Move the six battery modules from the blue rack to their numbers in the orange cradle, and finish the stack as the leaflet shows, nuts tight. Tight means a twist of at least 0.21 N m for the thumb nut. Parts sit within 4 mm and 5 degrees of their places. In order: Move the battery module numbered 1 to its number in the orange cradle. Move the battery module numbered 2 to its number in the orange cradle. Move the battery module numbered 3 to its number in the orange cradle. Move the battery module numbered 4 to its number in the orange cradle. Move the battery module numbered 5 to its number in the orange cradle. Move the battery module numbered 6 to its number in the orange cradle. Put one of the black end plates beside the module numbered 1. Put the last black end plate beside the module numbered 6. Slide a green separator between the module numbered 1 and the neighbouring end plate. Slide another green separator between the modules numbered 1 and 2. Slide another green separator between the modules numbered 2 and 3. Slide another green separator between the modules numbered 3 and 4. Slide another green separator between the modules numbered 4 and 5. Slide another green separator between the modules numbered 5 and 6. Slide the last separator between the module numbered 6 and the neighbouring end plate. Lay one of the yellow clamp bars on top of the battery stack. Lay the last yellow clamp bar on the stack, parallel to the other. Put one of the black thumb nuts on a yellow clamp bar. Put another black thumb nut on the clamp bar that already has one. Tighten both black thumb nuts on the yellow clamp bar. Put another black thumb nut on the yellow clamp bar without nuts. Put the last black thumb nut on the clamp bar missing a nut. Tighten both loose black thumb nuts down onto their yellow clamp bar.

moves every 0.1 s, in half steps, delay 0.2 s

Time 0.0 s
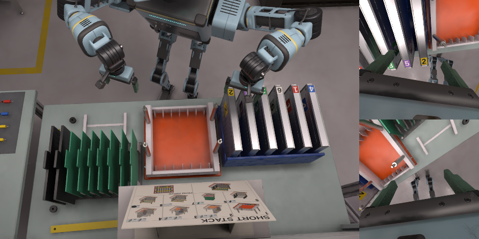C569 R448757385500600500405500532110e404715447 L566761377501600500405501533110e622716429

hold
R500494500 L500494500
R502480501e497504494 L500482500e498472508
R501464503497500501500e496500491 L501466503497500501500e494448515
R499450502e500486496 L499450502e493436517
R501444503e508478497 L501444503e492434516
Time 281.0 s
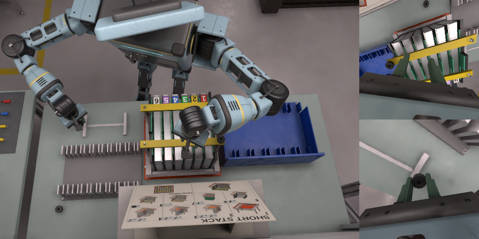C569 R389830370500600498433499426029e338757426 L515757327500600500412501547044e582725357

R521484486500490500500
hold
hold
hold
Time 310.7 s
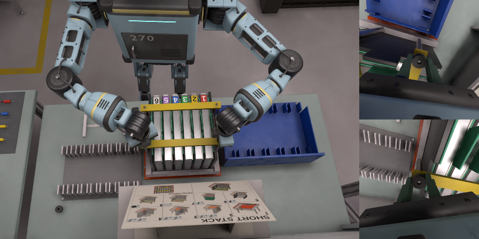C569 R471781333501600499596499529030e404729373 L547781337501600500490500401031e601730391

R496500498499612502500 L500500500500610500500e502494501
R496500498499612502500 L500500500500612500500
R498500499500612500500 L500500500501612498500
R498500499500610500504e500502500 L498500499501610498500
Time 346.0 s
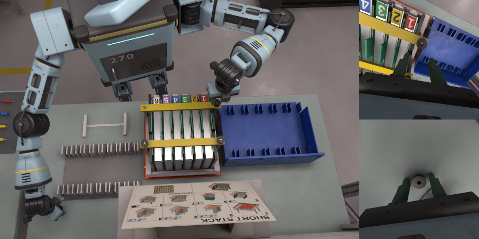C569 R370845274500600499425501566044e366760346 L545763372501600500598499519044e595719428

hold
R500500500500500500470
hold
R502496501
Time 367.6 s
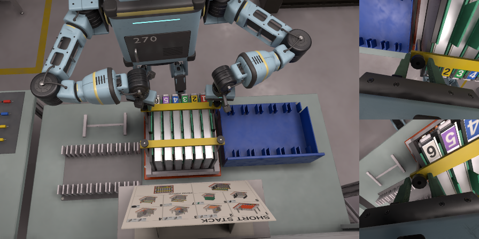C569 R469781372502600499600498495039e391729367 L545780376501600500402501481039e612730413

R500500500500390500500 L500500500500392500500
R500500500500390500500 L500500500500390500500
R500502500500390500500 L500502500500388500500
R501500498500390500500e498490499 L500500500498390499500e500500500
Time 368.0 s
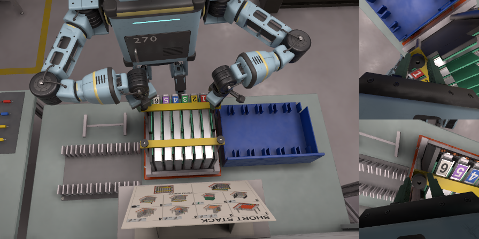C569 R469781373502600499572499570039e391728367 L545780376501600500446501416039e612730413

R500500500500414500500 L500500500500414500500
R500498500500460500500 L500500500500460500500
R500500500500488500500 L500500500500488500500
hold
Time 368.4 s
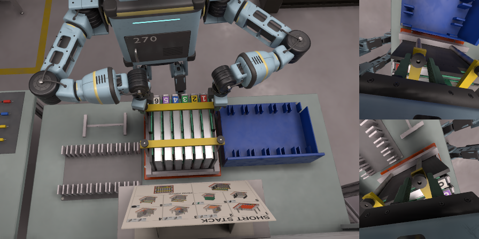C569 R469781372502600499512501599039e391726367 L545780376501600500512500401039e611731413

hold
R500500500500502500485 L500500500500502500484
hold
hold
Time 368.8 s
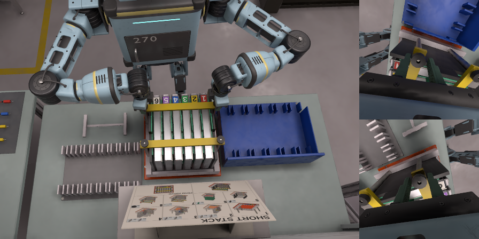C569 R469781372502600499511501599039e391726367 L545780376501600500513500401033e611731413

hold
R500500500500524500500 L502500496500524500500
R500500500500568500500 L502500496500568500500
R500500500500598500490 L502500496500600500490
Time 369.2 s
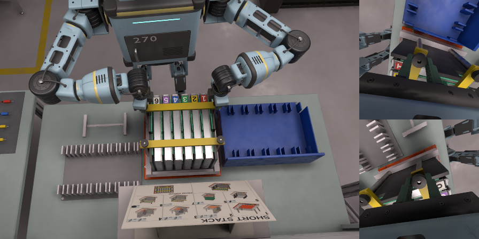C569 R469781372502600499517501598031e391727367 L545780377501600501506501400031e611731413

R500500500500608500500 L500500496499610502500e502494501
R500500500500610500500 L501500494499610502500
R500500500500610500500 L501500494498610499500
R500500500500612500500e500502500 L499500493498612499500
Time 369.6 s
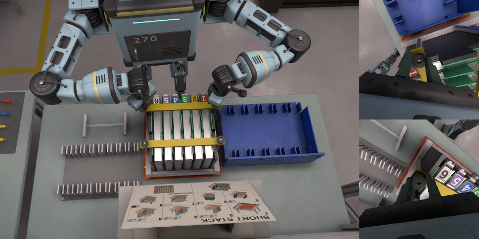C569 R469781373502600499581499559031e391728367 L545781377501600501436501423031e612730413

R500500500498612499500 L499500493500614500500
R500500500498610499500 L497500494499614502500e501492498
R498500499500610500500 L496500495499612502500
R498500499501610498500 L496500495499612502500
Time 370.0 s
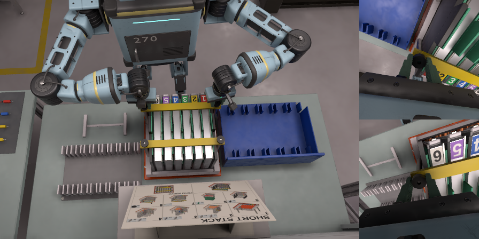C569 R469781373501600498598498481031e392729367 L545781377502600500400502495029e612729413

R498500499501610498500 L496500495499612502500
R498500499500612500500 L496500495500612500504
R498500499500610500500e502502501 L496500495500612500500e498492499
R498500499500610500500 L496500495501612503500
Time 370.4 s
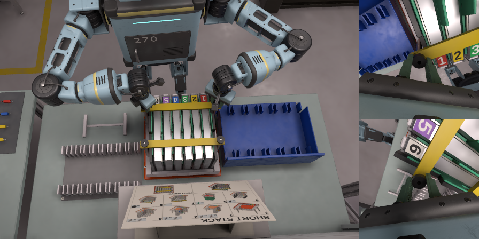C569 R469781373501600499552498415031e392732367 L545781377502600500428501570029e612729413

R498500499500610500500 L496500495501612503500
R498500499500610500500 L496500495500612500500
R498500499500610500500 L496500495500614500500
R499500502500610500500 L496500495499612502500e499494497
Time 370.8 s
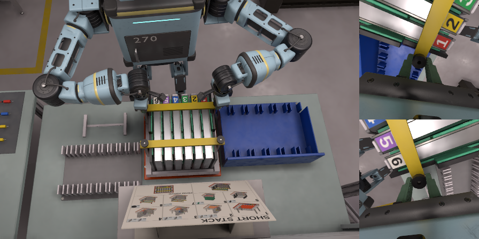C569 R469781372501600499474500403031e392733367 L546781377502600500502500600029e612728413

R499500502500610500500 L496500495499612502500
R499500502500612500500e499506502 L496500495500614500500
R499500502500612500500 L496500495500614500500
R499502502500610500500 L496500495500612500500
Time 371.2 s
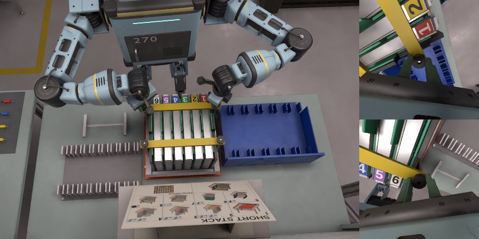C569 R469781372502600499412501453031e392736367 L545781377502600500575498566029e612727413

R499500502500608500500 L497500496502610501500
R499500502500608500500 L497500496502612501500e499494497
R499500502500610500500 L497500496499612502500
R501500503500610500500 L497500496499612502500
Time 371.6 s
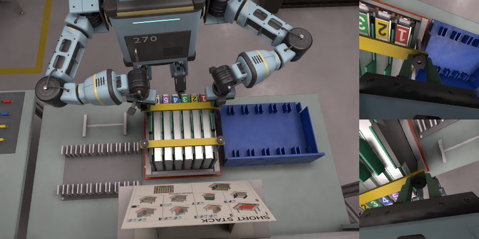C569 R469781372502600499405502533031e392738368 L545781377502600501600498490029e612727413

R502500501500610500500e502508501 L497500496499612502500
R502500501500586500500 L497500496499588502500
R502500501500544500500 L497500496499544502500
L497500496499514502500
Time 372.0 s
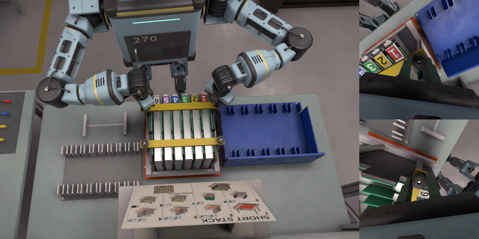C569 R469781372502600499453502588031e392740368 L545781377502600500566499425029e612726413

hold
hold
R502500501500498500510 L497500496499500502510
R502500501500498500508
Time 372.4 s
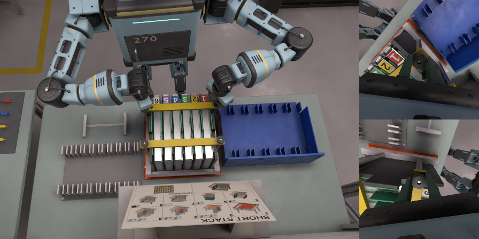C569 R469781372502600499458502591031e392740368 L545781377502600500562499421029e612726413

hold
hold
R500500500500476500500 L500500500500476500500
R500500500500432500500 L500500500500432500500e501496498
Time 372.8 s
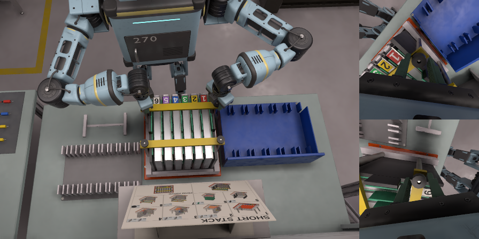C569 R469781372502600499458501591039e393740368 L545781376501600500562499421039e612727413

R500500500500402500500 L500500500500402500500
R498500499500392500500 L500500500500392500500
R498500499500390500500e496482500 L500500500500390500500
R500500500500390500500 L500500500500388500500
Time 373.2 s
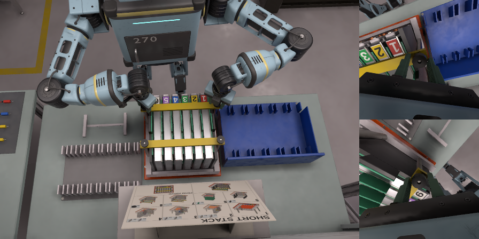C569 R469781372502600499412502548039e392739368 L545781376501600500596499473039e612727413

R500500500500390500500 L500500500500390500500
R500502500502390501500 L500502500500390500500
R500500500500390500500 L500500500500390500500e501498498
R500500500500388500500e499486497 L500500500500388500500
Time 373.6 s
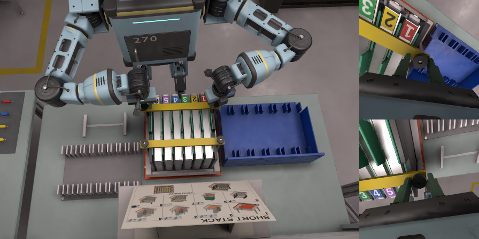C569 R469782372501600499405501469039e392736368 L545781376501600500585499552039e612728413

R500500500500390500500 L500500500500390500500
R500498500500392500500 L500498500500390500500
R500502500500390500500 L500500500500390500500
R500500500500390500500 L500500500500390500500
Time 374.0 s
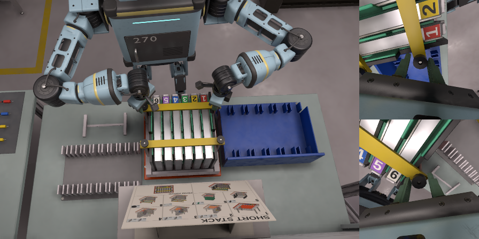C569 R469781373502600499458500409039e392734367 L545781376501600500519500598039e612728413

R500498500500392500500e499486497 L500500500500390500500e499500497
R500500500500390500500 L500500500500390500500
R498500499500390500500 L500500500500392500500
R500500500500390500500 L500500500500390500500
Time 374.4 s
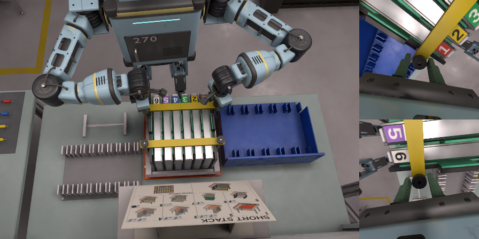C569 R469781372502600499538499408039e392732367 L545781376501600500441501581039e612728413

R500500500500390500500e500488500 L500500500500388500500e498498499
R500500500500390500500 L500500500500390500500
R500500500500390500500 L500500500500392500500
R500500500500390500500 L500500500500390500500
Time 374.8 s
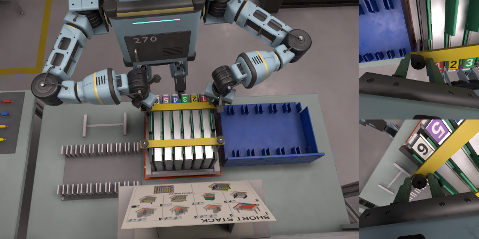C569 R469781372502600499594498465039e391730367 L545781376501600500401501512039e612729413

R500500500498392499500 L500500500500390500500
R500500500498390499500e498488499 L499500502500390500500e500500500
R500500500500390500500 L500500500500388500500
R500500500500390500500 L500500500499388502500
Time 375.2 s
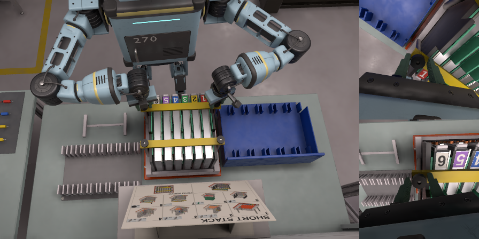C569 R469782372502600498590499544039e391729367 L545781376502600500423501436039e611730413

R500500500500388500500 L500502500499388502500
R500500500500390500500 L500500500500390500500e500500500
R500500500500414500500 L500500500500414500500
R500500500500458500500 L500500500500458500500
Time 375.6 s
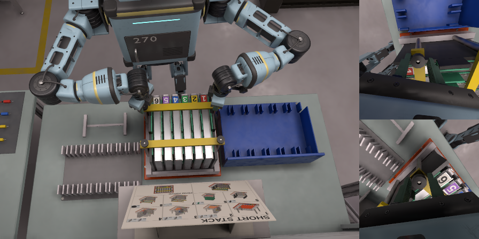C569 R469781373502600499529500596039e391727367 L545781376501600500495500400039e612731413

L500500500
hold
hold
R500500500500500500484 L500500500500500500484
hold
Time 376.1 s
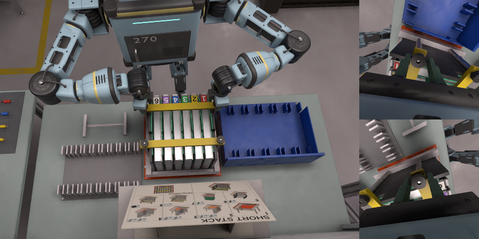C569 R469781373502600499511501599039e391727367 L545781376501600500514500401039e612731413

hold
hold
R500500500500524500500 L500500496498526499500
R500500500500568500493e500498500 L500500496498568499500
